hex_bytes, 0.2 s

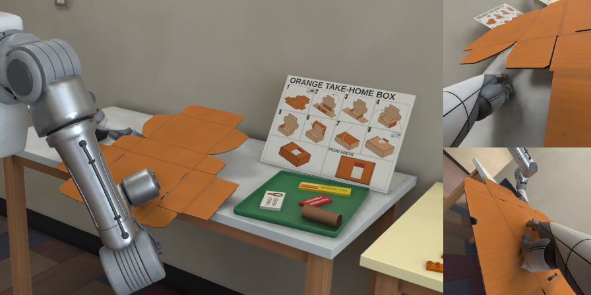R -182 676 1522, 14 88 45, -23 -42 88, 51, tips 29 93 95, 29 155 104, 4 166 110, -18 155 106. L -299 660 1891, 17 98 5, -98 18 -11, 39, tips 30 -105 101, 29 -155 105, 5 -166 110, -19 -154 108. Base. Camera 1394, 1 31 95, 100 -4 0

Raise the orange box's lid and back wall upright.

8017F17E386482881477580080080080080080080080080080080080081B6838488277AD8D79E7800800800800800800800800800800800800800800800
